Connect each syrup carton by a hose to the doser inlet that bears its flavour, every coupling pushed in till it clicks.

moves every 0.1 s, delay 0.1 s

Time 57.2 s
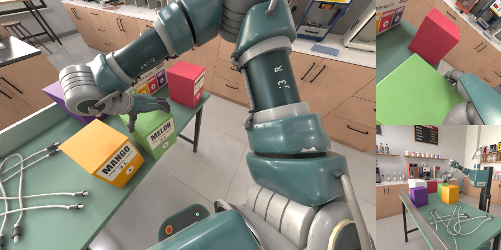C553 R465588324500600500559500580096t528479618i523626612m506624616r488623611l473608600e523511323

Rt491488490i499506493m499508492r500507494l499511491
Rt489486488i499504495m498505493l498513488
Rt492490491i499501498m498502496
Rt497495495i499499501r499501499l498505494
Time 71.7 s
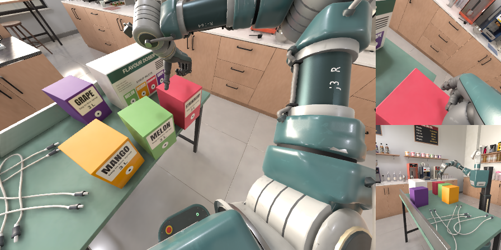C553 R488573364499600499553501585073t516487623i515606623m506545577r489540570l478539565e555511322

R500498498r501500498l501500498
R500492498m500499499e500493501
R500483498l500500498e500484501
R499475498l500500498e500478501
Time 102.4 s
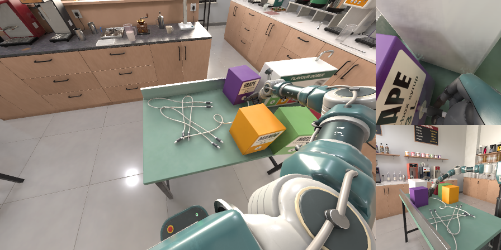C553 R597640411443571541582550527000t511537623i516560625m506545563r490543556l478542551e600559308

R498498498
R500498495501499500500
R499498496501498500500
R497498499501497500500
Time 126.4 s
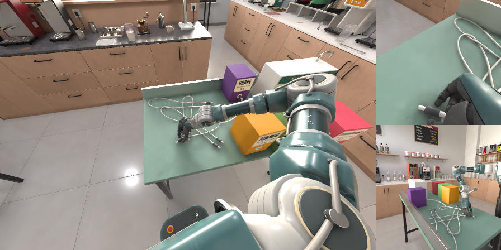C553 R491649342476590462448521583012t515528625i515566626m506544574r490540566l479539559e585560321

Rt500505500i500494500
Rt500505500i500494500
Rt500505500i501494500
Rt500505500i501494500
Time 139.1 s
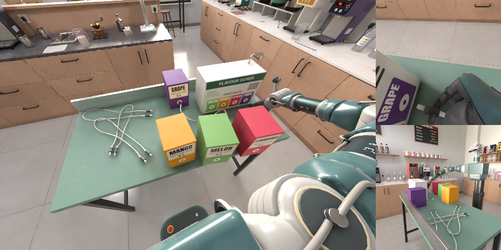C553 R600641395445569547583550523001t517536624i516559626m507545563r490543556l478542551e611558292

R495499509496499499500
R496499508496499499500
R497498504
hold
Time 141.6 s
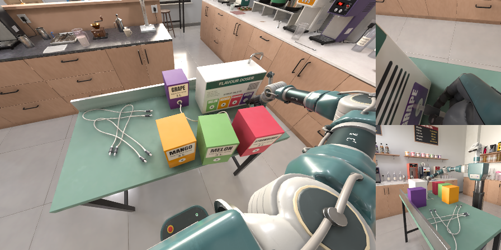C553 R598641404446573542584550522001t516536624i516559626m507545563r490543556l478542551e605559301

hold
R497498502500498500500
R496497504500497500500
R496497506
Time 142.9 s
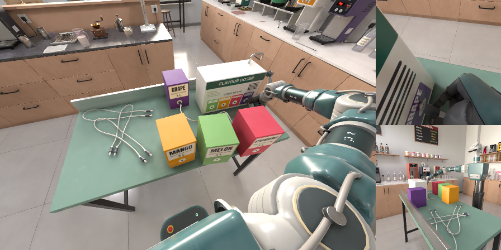C553 R597641405444573540583550524003t516535624i515562627m507545563r490543556l478542551e604559302

R501499492495496499500t500499500i500500499
R501499494496497499500t500497500i500502499
R500498497t500497499
Rt500498500m500500502r500499501l500499501
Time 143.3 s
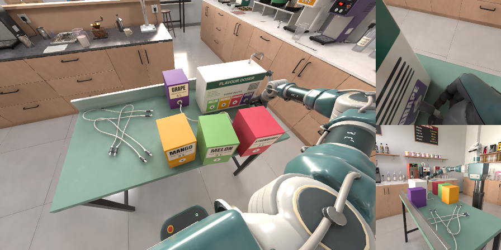C553 R598641402444576532583550525005t516533624i515562626m507545563r490543556l478542551e604559303

Rr500499502l500499504
R499499498500499500500m500499507r500498506l500499503
R499498498500493499500t499500501i500499500m500499504r500499504l501498506
R498498497500487499500m499499507r500497504l500500503
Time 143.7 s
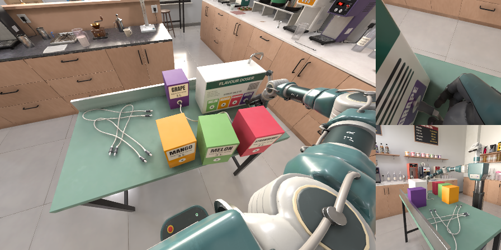C553 R598641402443577531582550526008t516531624i515564626m507544565r490542558l478540554e603559303

R499498498500489500500m499500505r500498503l500500503
R499498498m500500505r500499503l501500502
Rm500500502r500500502l501500502
Rt500503500i500496500m500500502r500501503l501499502
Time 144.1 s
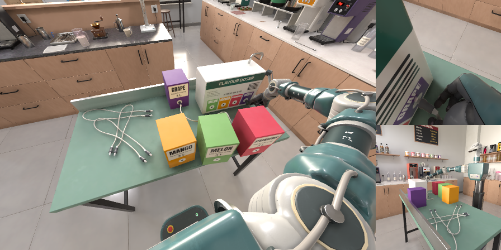C553 R598641402440577523579550536007t515531625i515563626m506543572r490539563l478540558e603559303

Rt500505500i500494500
R499499498t500505500
Rt500505500i500500499
Rt500505500i500501499
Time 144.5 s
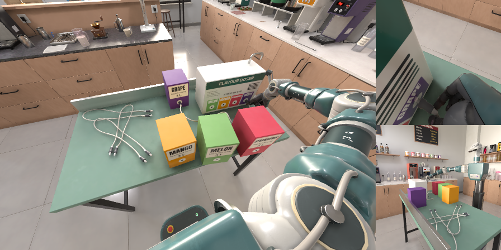C553 R598641402440577523579550536002t515535625i515560626m506543574r490540566l479539560e603559303

Rt500506499
Rt500506500
Rt500506500
Rt500506500
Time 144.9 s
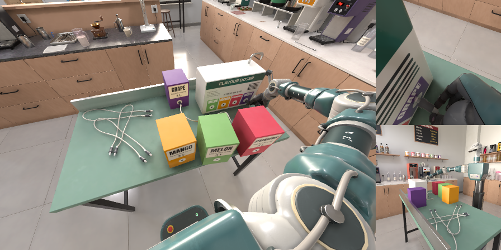C553 R598641402440577523579550536000t515539625i515562626m506544574r490540566l479539560e603559303

hold
Rt502513494i502487496m500500498r500500499l500500499
Rt503525488i504475490m500500497r500500497l500500497
Rt504525488i505474490l501500497
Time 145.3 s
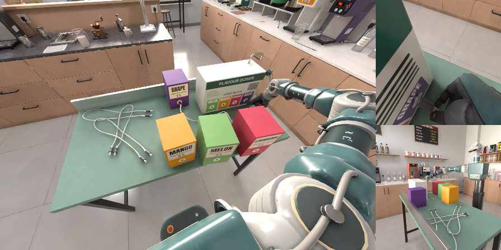C553 R598641402440577523579550536000t514542625i515563626m506544574r490540566l479539560e603559303

Rt503526488i505473489m500500497r500500497
Rt504528486i506471487m500500497r500500497l501501497
Rt504531483i506469485m500500497
Rm500500497r500500497
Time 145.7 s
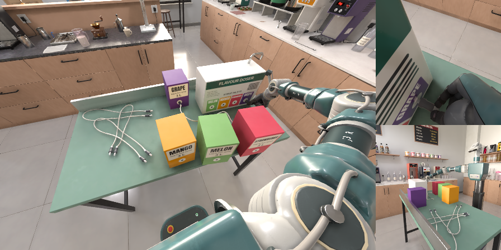C553 R598641402440577523579550536000t515543624i515561625m506544570r490540562l479539556e603559303

R498498499t505535479i507464481m500500497r500500497l500500498
R497497503t506539475i508460477m500500497l500500498
R495496507t506540475i508460476m500500497r500501497l500500498
R494496507t507540475i509459476m500500497l500501498
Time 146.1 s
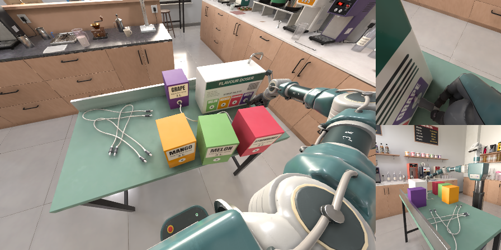C553 R598641402441577523579550536000t515544624i516562625m506544567r490540559l479540553e603559304

R494497506m500500497
hold
Rm500501498r499502499l500501499
hold
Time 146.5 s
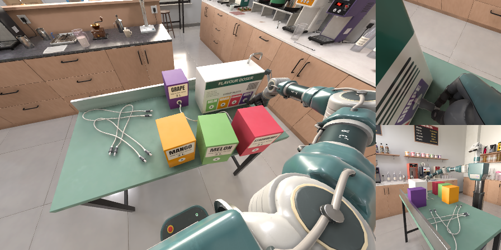C553 R598641403441578522579550535000t514545624i515562625m507545563r490542556l478541551e601560306

R493496507
R491495509
hold
hold
R491496509
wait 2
R489495510
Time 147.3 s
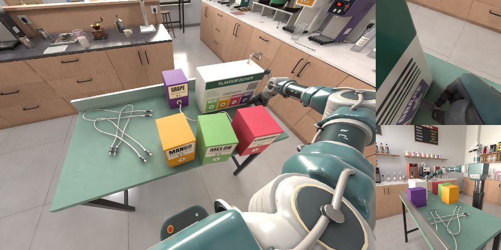C553 R598641404441578522579550534000t513545623i515563625m507545562r490542556l478542551e601560307

R487495512
R487495512
hold
hold
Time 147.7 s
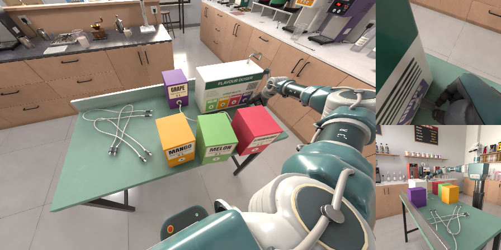C552 R597641404442578522580550534000t513546623i515563626m507545562r490542556l478542551e600560308

R487494511
R486494511
hold
hold
R486494510
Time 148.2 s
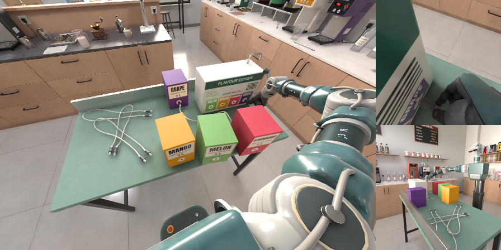C553 R597640404442578522580550533000t513547623i515564626m507545562r490542556l478542551e600560308

R485493510
R486494509
hold
hold
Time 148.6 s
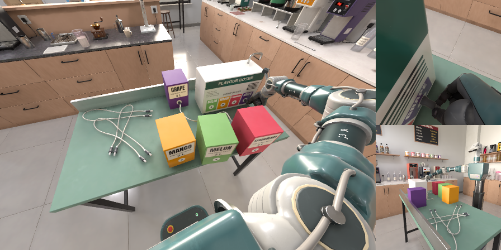C553 R596640404442578522580550534000t514548623i515565626m507545562r490542556l478542551e600559307

R496498500
R501501494
R501502494
R500501495
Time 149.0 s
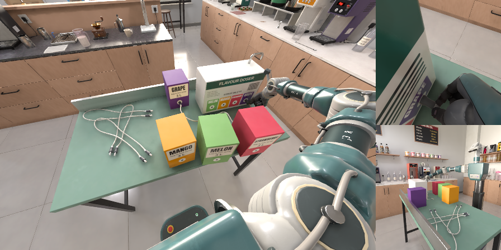C553 R597640402441577523579550535000t516548623i515565626m507545562r490542556l478542551e602559304

hold
hold
R500500495
R501499494
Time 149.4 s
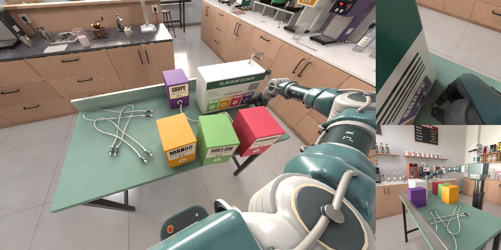C553 R597640402440577523579550536000t516548623i515565626m507545562r490542556l478542551e603559303

R502499493
hold
hold
hold
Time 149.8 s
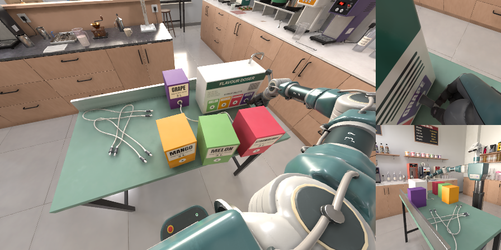C553 R597640401440577523578550537000t517549623i515565626m507545562r490542556l478542551e604559302

R500499497t503531480i508459478m500500501l500500501
R499499498t500511492i505474490m500499505r500498502l501499503
R502501498t498486500i501495498m500498509r500499505l501498507
R505502497t497478502i499503500m500499506r500498509l500498505
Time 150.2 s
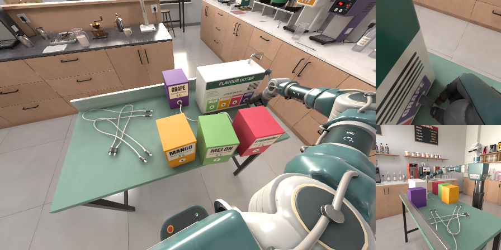C553 R597640402440577523579550536000t519546623i518564626m507544565r490541557l478541552e603559303

R504501497t495477502i498506500m500500506l500499503
Rt495480501i498507500m500500505l500500502
Rt499494500i499503500m500499503r500500502
Rt500501500m500500502
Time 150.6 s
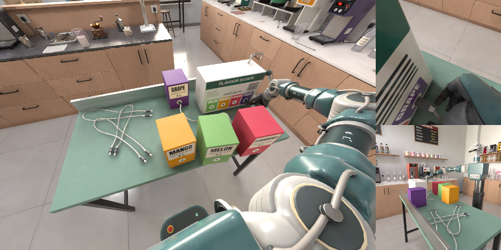C553 R598641402440577523579550536019t514522624i516568625m507543573r490540565l478539557e603560303

Rl501500501
Rt500503500i500499500l501500501
hold
R500497497t500503499i500497499
R503494497t501509498i501491498m500500498r500500498l500500499
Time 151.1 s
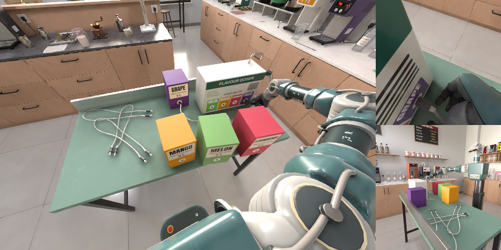C553 R598641402440577523579550536016t515525624i515568625m507543574r490540566l479540559e603560303

R503487495500500499500t500503500i500497500m499500500r500500499l500500501
R502480493499499497500t501508498i501491498m500500498r500501498l500500499
R494471490498497493500t499496501i499504501m500500501r500500501l500500501
R482463487497495488500
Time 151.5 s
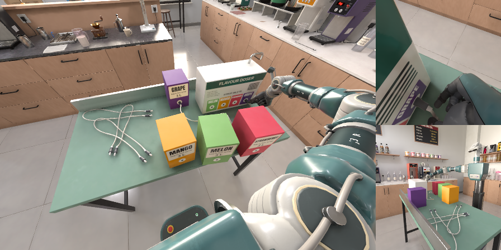C553 R600636400442579522580548536005t516532623i516561624m506543573r490540565l479540559e605558301

R471456485496494483500
R464452483495494480500t500497501
R460450483494494478500
R459451483494495477500i500501500
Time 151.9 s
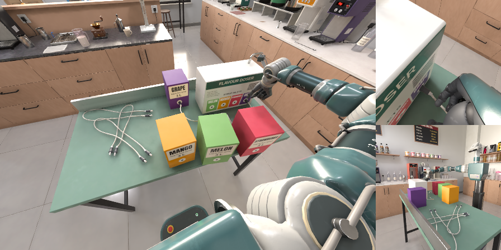C553 R589618394462592513586530541013t515526624i515566625m507543574r490540566l478539559e608556297

R460453483494496478500
R461455483493497479500e482484523
R467463485494497483500e482483522
R476473489495498487500e485486517
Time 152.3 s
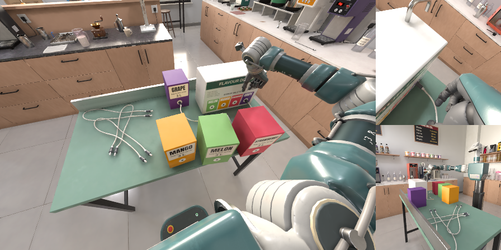C553 R574600387491600504590506543014t515526625i515567625m507543574r490540566l478539559e603552303

R486485493497499493500
R494493496498500497500
R498498498
hold
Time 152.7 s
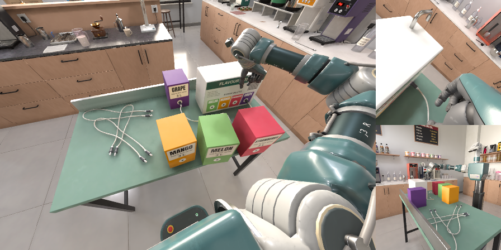C553 R570594385500600500590500544014t515526625i515567625m507543574r490540566l478539559e599548308

hold
hold
R499500498
hold
hold
R500500499
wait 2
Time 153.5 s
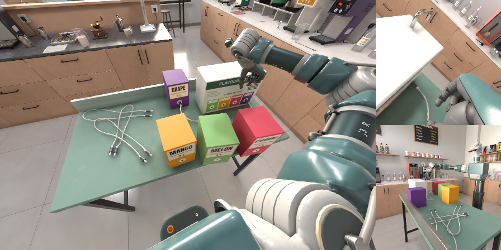C553 R570594385500600500590500544014t515526625i515567625m507543574r490540566l478539559e599548308

R499499498 B500501499
B497508492
B492521479
B486537463
